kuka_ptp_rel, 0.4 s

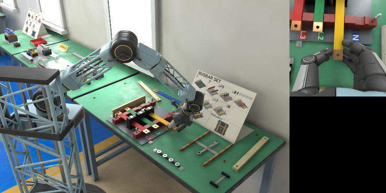R joints 87 51 13 89 15 64 -52, 290 -608 50, 31 44 -84, 81 -58 0, 27, tips 0 -25 176, 30 20 178, 0 25 178, -30 21 178. Torso joints 481. Base. Camera -1123 -824 1066, 84 23 -49, 24 -97 -4

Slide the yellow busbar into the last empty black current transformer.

PTP_REL {A1 0.33, A2 0.21, A3 0.33, A4 0.01, A5 0.46, A6 0.38, A7 -0.28}
GRIP(10.7)
SET_thumb({thumb_x 0.0, thumb_y 6.4, thumb_z -2.9})
SET_index({index_x 0.0, index_y -3.7, index_z -0.9})
SET_middle({middle_x 0.0, middle_y -2.8, middle_z -1.2})
SET_ring({ring_x 0.0, ring_y -3.0, ring_z -0.7})
